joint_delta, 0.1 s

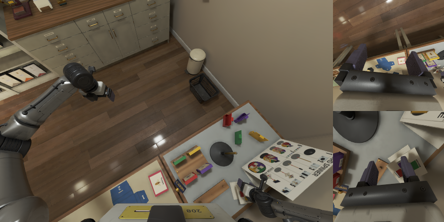R joints -24 78 -68 108 -31 -39 131, 52 -476 152, 27 -10 -96, -34 -94 0, 55. L joints 52 55 -56 106 70 -97 43, 494 325 442, 0 0 -100, 0 -100 0, 94. Torso joints 672. Base. Camera 215 0 985, 35 0 -94, 0 -100 0

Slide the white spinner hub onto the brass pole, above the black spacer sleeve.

R497537475481583603461500 B500500500
